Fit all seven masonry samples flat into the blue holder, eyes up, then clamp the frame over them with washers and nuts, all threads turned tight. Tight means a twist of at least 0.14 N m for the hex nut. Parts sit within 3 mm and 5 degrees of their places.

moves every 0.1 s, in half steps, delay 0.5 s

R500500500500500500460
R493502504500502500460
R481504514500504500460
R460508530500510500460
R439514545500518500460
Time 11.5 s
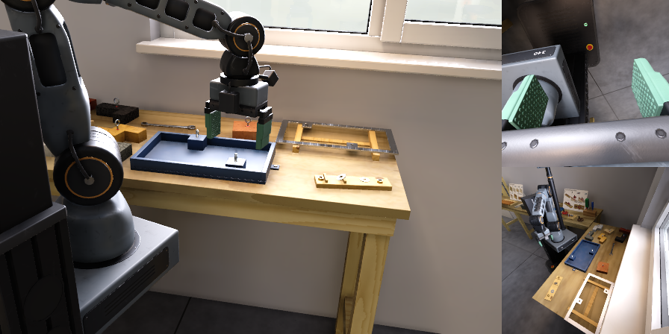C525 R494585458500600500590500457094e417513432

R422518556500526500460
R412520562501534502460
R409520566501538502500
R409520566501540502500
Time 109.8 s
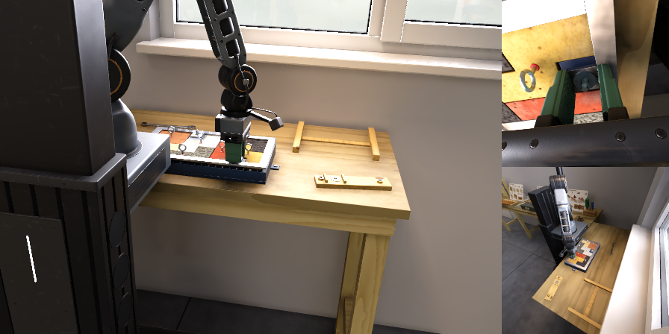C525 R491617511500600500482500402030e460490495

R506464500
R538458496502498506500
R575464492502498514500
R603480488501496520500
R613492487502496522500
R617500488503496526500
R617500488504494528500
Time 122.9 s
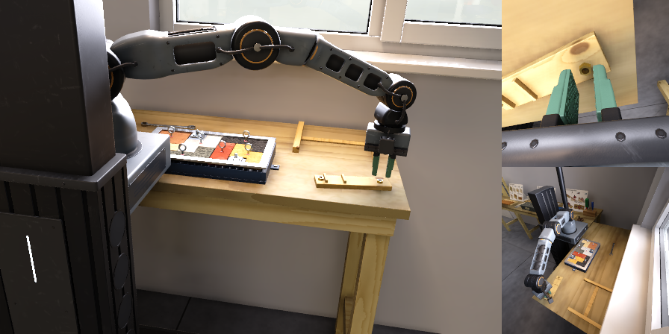C525 R579619503500600500596501473020e500543489

R500518500
R500510500
hold
hold
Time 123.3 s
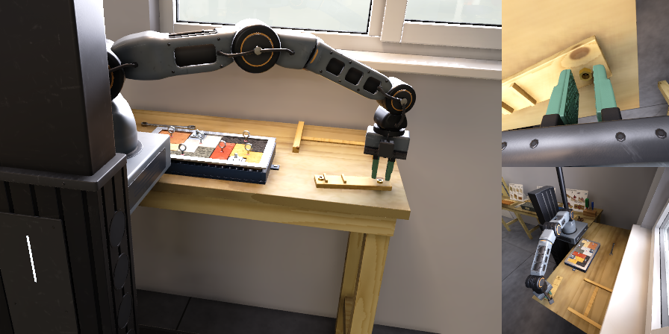C525 R580622503499600500596501473020e501545489

R500500500498500499480
hold
R500498500500500500500
hold
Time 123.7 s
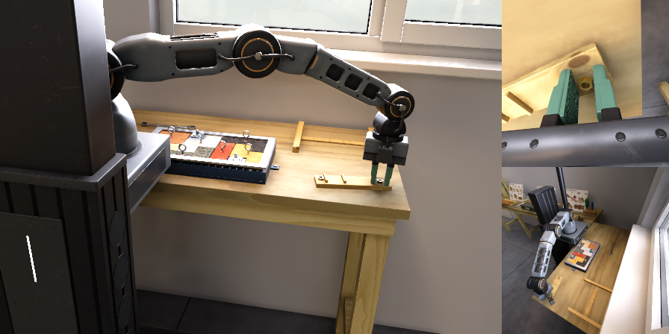C525 R580625503500600500596501473020e501547489

hold
hold
hold
hold
R500486500
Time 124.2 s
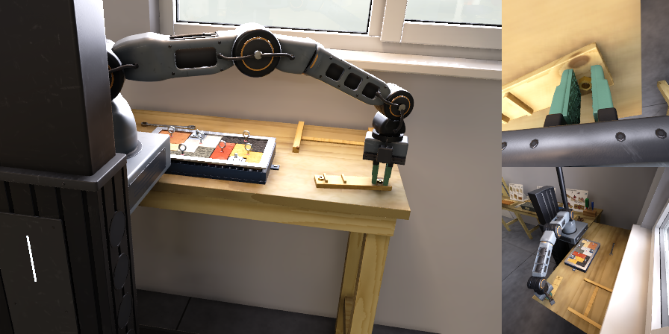C525 R580625503500600500596500473013e501547489

R498466501500498500500
R494436502500486500500
R486418502500470500500
R459434503500458500500
R429466507501452502500
R407486509499442502500
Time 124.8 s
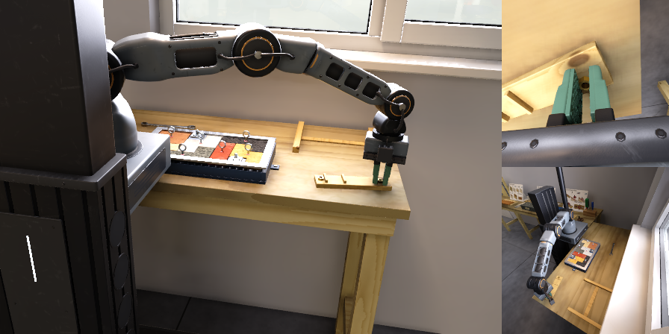C525 R580624503500600500596500473012e501546489

R394494509498430501500
R389498510500422500500
R387500511501418502500
R387500511499414502500
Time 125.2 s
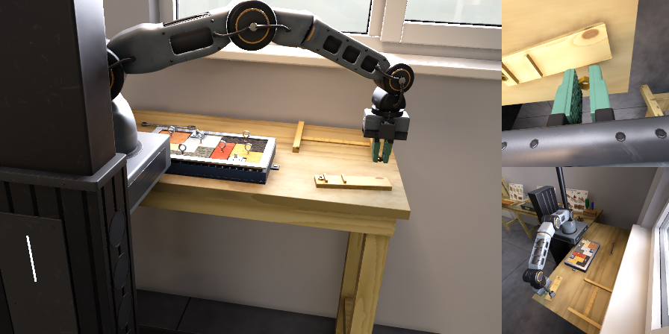C525 R575609503500600500600500493012e497531489

R387500511499414502500
R389502510501416502500
R387502511501416502500
R387500511500420500500
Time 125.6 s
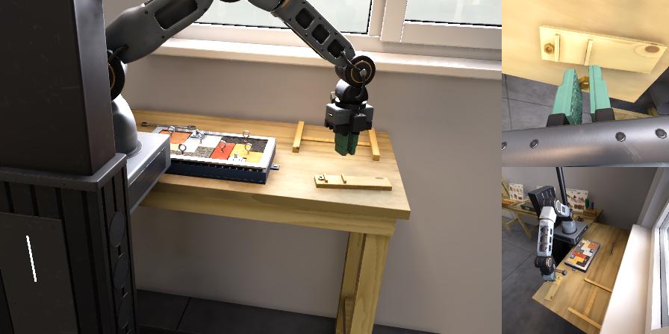C525 R553607505501600500591499542012e485510490

R385500511500426500500
R389502510501436502500
R395506510499448502500
R419512508499464502500
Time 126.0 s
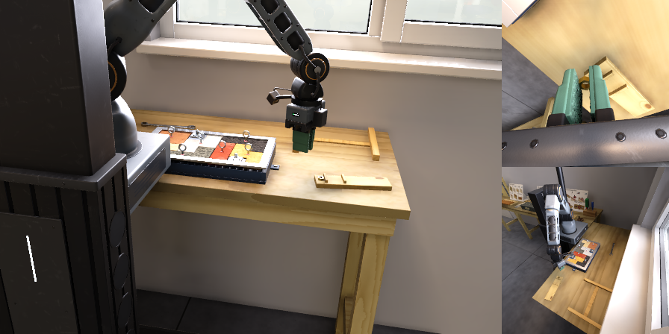C525 R528608508500600500547500588012e472497491

R455522504501482502500
R486522502
R498512501
R500502500500500500500
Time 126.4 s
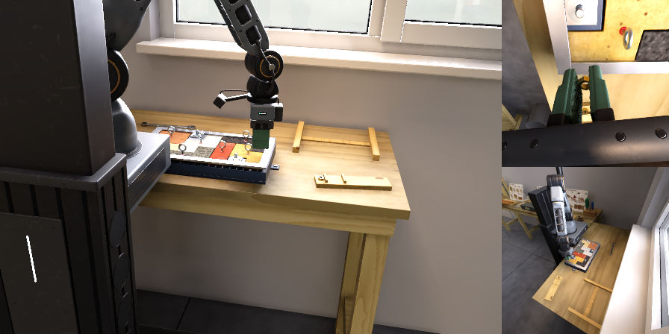C525 R503608510501600500493500600012e458488491

R500500500
hold
hold
hold
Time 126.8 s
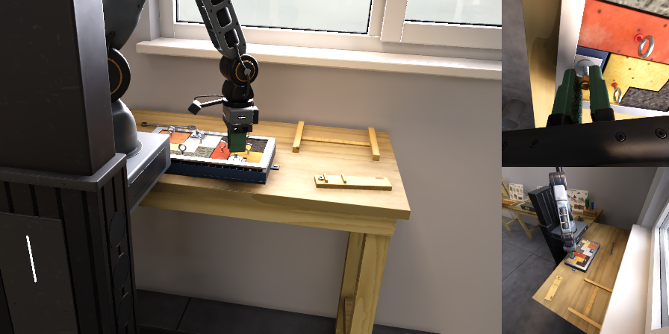C525 R492611511500600500476500597012e456487492

hold
R500502500
R500504500
R500506500
hold
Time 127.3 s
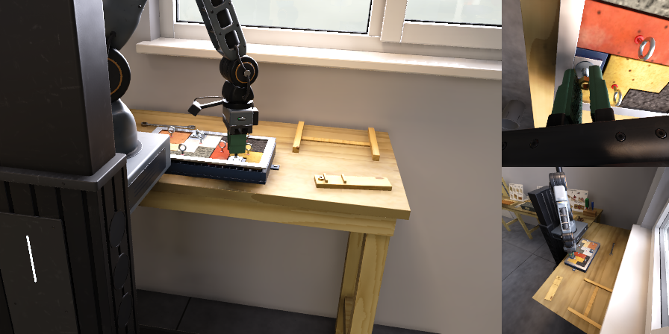C525 R492612511500600500476500597012e456488492

R500504500
R500504500
R500504500
R500504500502500499500
R500504500
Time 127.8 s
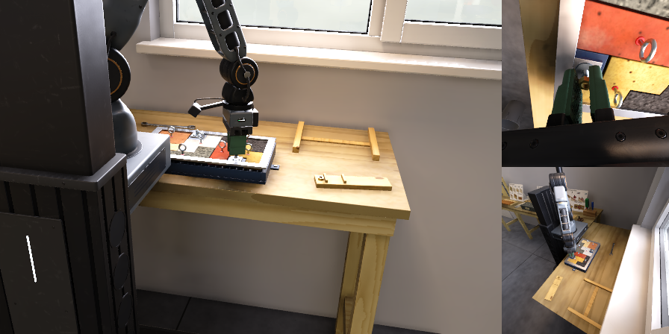C525 R492613511500600500476500597012e457488493

R500504500
R500504500
R500504500
R500500500
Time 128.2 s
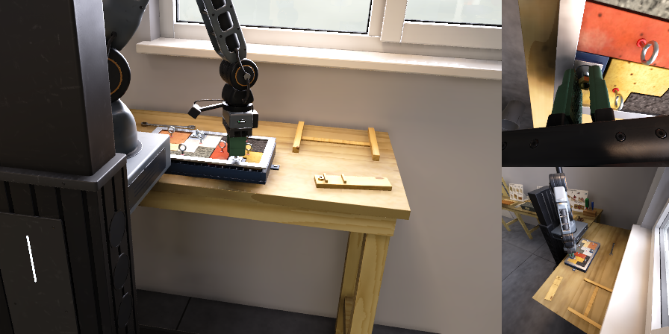C525 R492613511500600500476500597012e457488493

hold
hold
hold
hold
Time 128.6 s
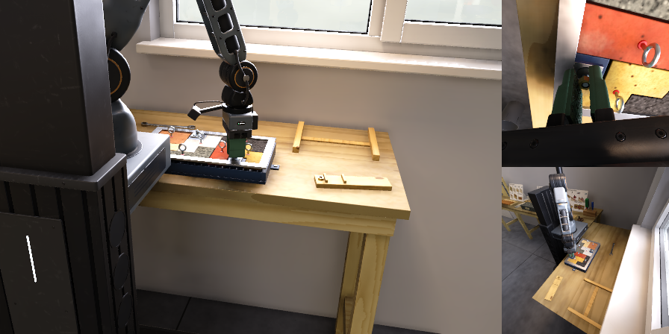C525 R492614511500600501476499597012e458489493

hold
R500500500500526500500
R501500502500556500500
R501500502500584500500
R501500502500604500500
R501500502500614500500
R501500502501616502500
R501500502501616502500
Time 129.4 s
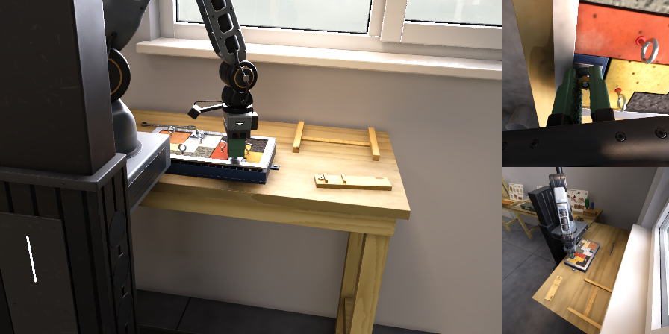C525 R492614511500600501489499599012e458489493

R502500501500616500500
R502500501500616500500
R502500501500616500500
R502500499500616500500
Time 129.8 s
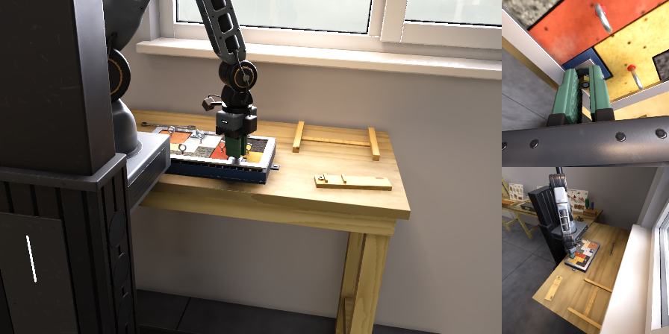C525 R492614511500600500563500578012e458489493

R502500499501616502500
R502500499501616502500
R502500499500616500500
R500500500500616500500
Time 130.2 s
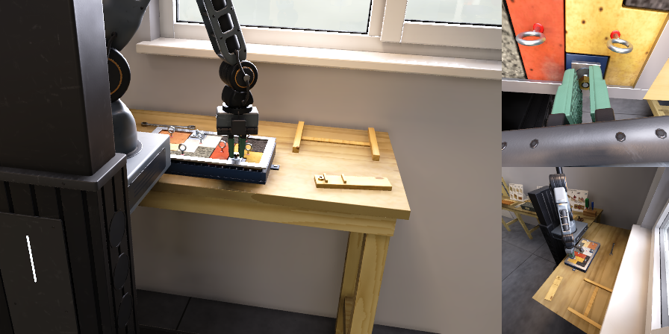C525 R492614511500600500600500502012e458489494

R500500500500616500500
R500500500500616500500
R500500500500616500500
R500500500501616502500
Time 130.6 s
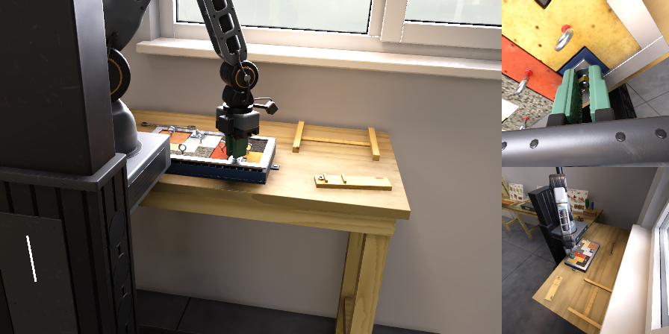C525 R492614511499600500565500424012e458489494

R500500500500616500500
R500500500500616500500
R500500500500616500500
R500500500500616500500
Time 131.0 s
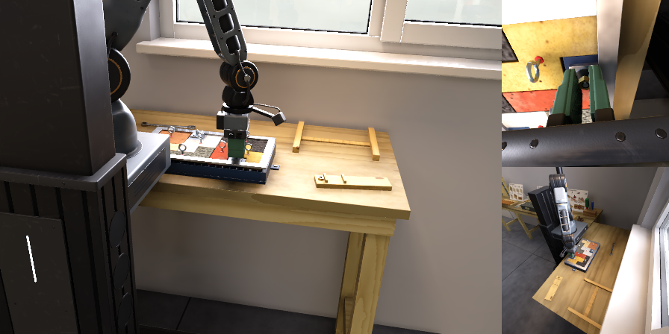C525 R492614511500600500483500401012e458489494

R500500500500616500500
R500500500500614500500
R500500500500612500500
R500500500500594500500
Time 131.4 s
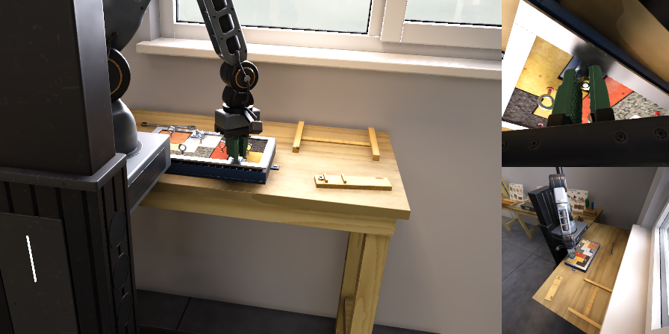C525 R492614510499600500413499450012e458489493

R500500500500570500510
R500500500500538500509
hold
hold
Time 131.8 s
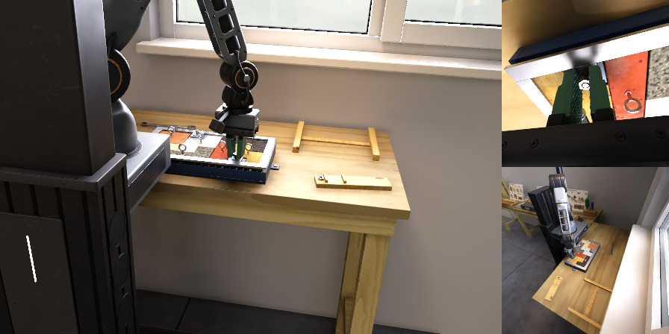C525 R492615510499600500406499534012e458489493

R502500499500500500500
hold
R500500500500496500500
R500500500500474500500
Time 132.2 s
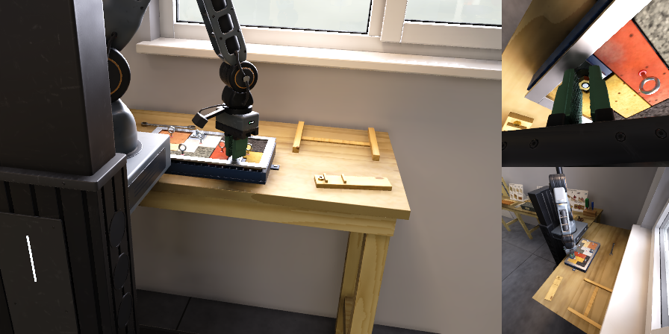C525 R492615510500600500429499571012e458489493

R500500500500446500500
R501500502500416500500
R501500502500396500500
R500500500500388500500
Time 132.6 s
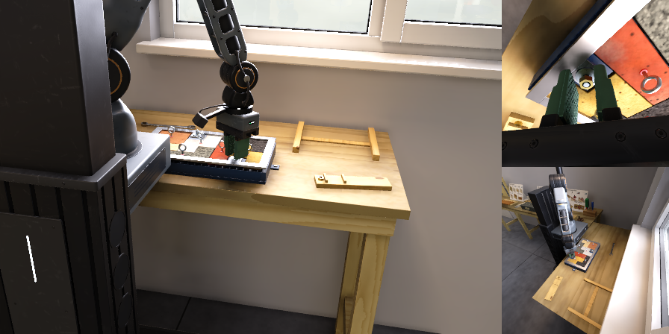C525 R492615510500600501429499571021e458489493

R500500500500386500500
R500500500500386500500
R500500500502386499500
R500500500502386499500
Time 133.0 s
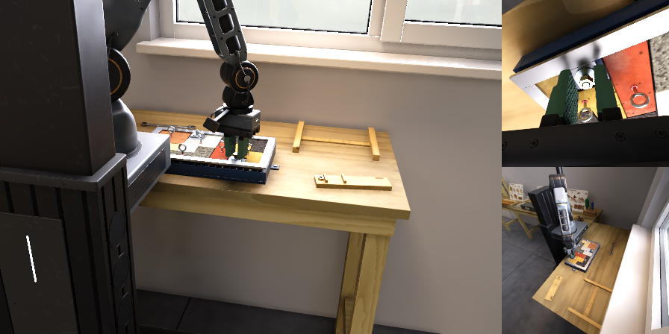C525 R492615511499600500404499529021e458489493

R500500500500386500500
R500500500500386500500
R500500500500386500500
R500500500499386498500
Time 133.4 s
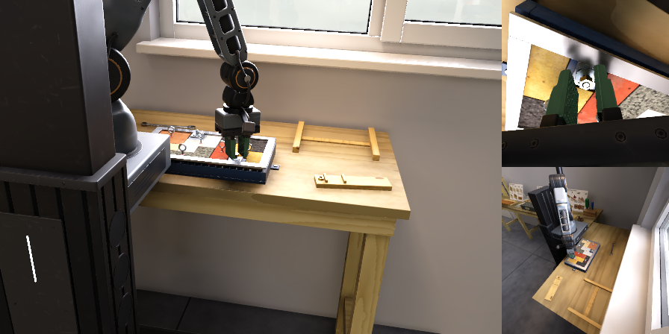C525 R492615511499600500416499446021e459489494

R500500500499386498500
R500500500500386500500
R500500500500386500500
R500500500500386500500
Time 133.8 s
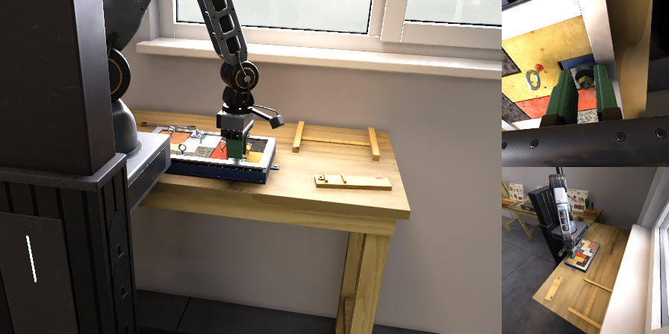C525 R492615511499600500486500401021e459489494

R500498500500386500500
R500498500500386500500
R500500500500386500500
R500500500500386500500
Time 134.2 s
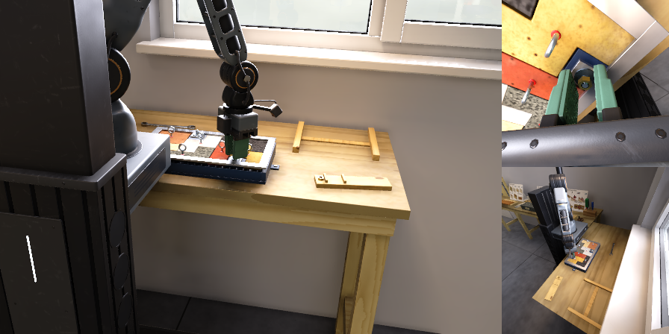C525 R492615511500600500566500425021e458489494

R500500500500386500500
R500500500500386500500
R500500500502390499500
R500500500502408499500
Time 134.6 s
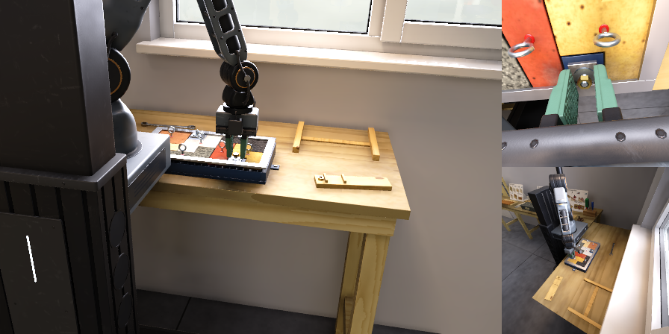C525 R492614511499600500600501502021e458489494

R500500500499430498500
R500500500499462498500
R500500500500488500500
R500500500
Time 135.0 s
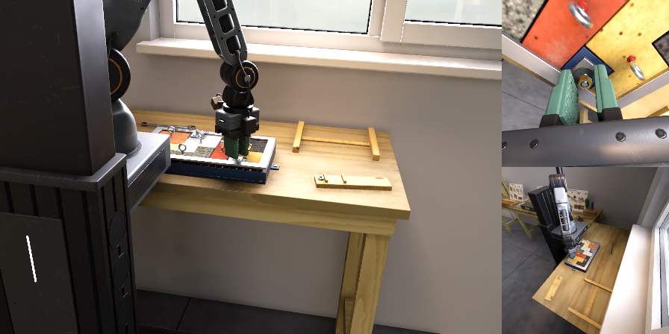C525 R492614511499600500564500577021e458489494

hold
R500500500500502500479
R500500500
R500500500500500500500
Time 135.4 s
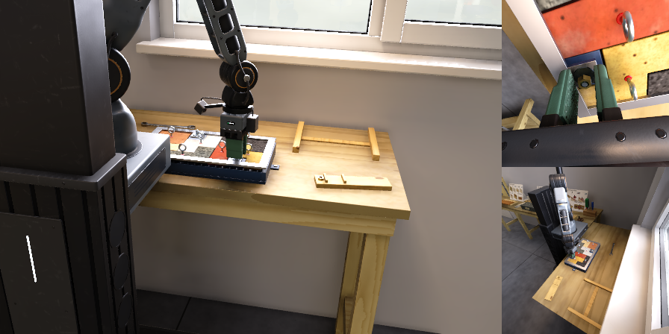C525 R492614511500600500526500597021e458489494

hold
hold
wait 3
R501500502500504500500
R500500500500526500500
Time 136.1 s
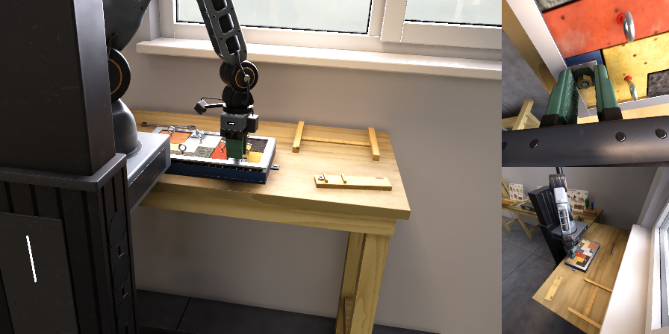C525 R492615511500600500526500597021e458489494

R500500500500554500500
R500500500500582500500
R501500502500602500500
R501500502500612500500
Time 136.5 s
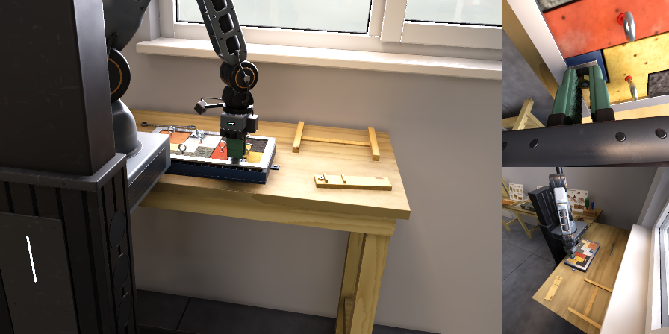C525 R492615511500600500526500597012e458489494

R501500502500614500500
R501500502500614500500
R501500502500614500500
R501500502500614500500
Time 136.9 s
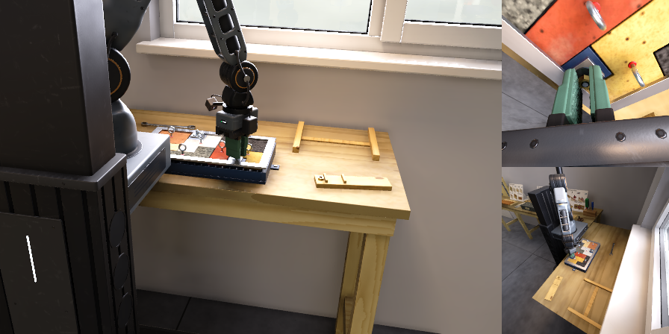C525 R492615511500600500568500574012e458489494

R502500501502616499500
R502500501502614499500
R502500501500614500500
R502500501500614500500
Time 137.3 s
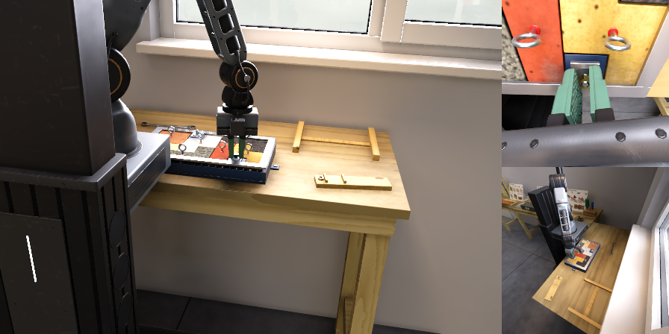C525 R492615510500600500600500497012e458489494

R502500501500614500500
R502500501500614500500
R502500501500614500500
R502500501502614499500
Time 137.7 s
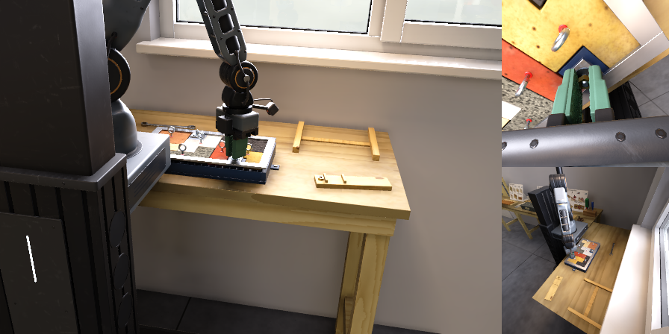C525 R492615511500600500562500422012e458489494

R502500501502614499500
R502500499500616500500
R502500499500616500500
R502500499500614500500
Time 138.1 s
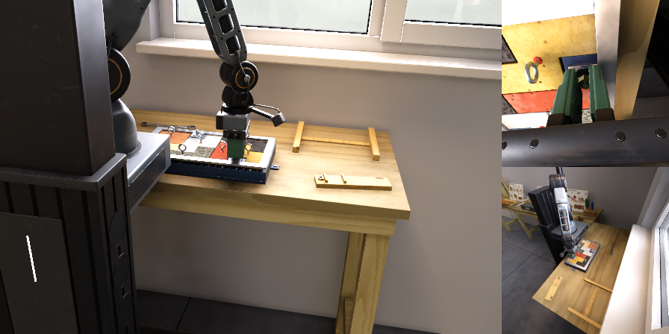C525 R492615511499600500481500402012e459489494

R502500499500612500500
R502500499500614500500
R502500499500612500500
R502500499500592500500
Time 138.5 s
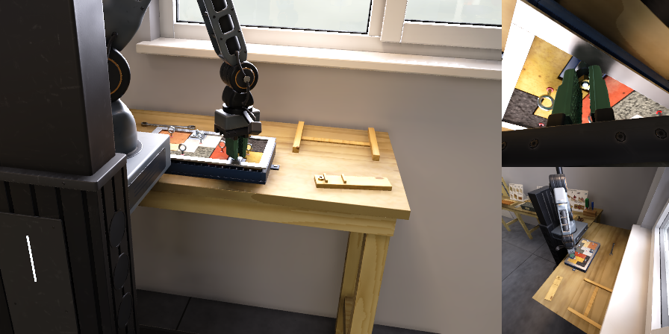C525 R492615511499600500413499452012e459489494

R500500500500568500510
R500500500500538500509
hold
hold
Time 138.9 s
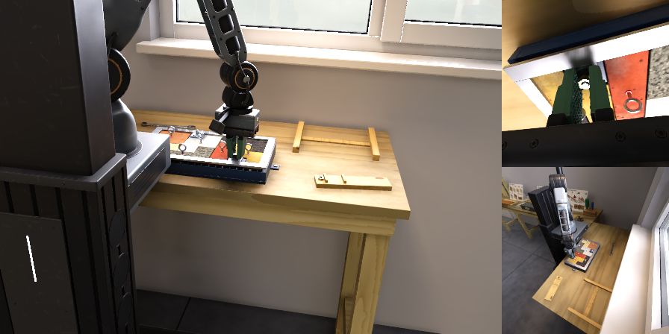C525 R492615511499600501406499535012e459489494

R500500500500496500500
R500500500500474500500
R500500500500446500500
R500500500500418500500
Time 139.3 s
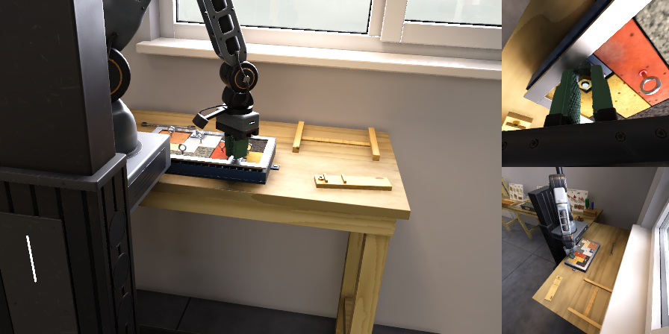C525 R492615511500600501429499570020e459489494

R500500500500396500500
R500500500499388498500
R500500500499386498500
R500500500500386500500
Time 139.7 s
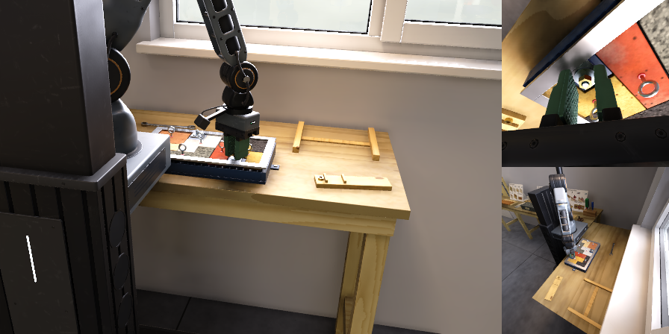C525 R492615511500600501420499560021e459489494

R500500500500386500500
R500500500500386500500
R500500500500384500500
R500500500500384500500
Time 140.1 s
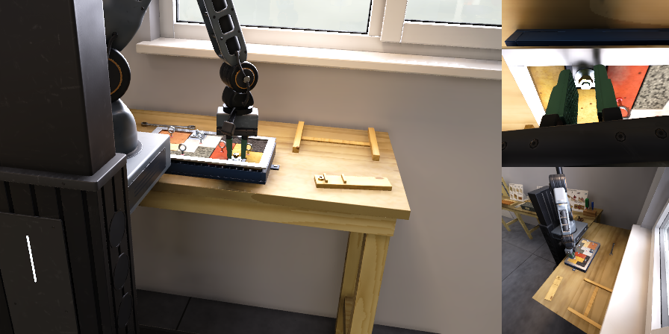C525 R492615511500600500401500487021e459489494

R500500500500386500500
R500500500500386500500
R500500500500386500500
R500500500500386500500
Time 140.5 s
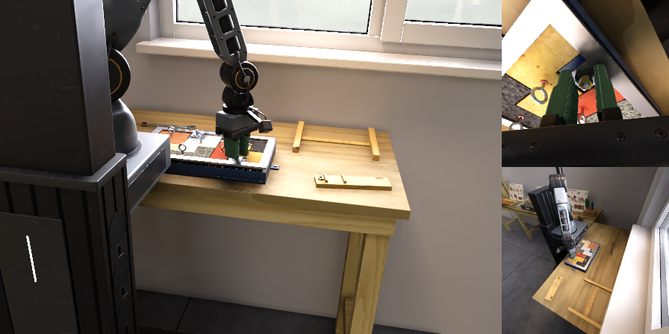C525 R492615511499600500446500416021e459489494

R500500500500386500500
R500500500500386500500
R500500500500386500500
R500500500500386500500
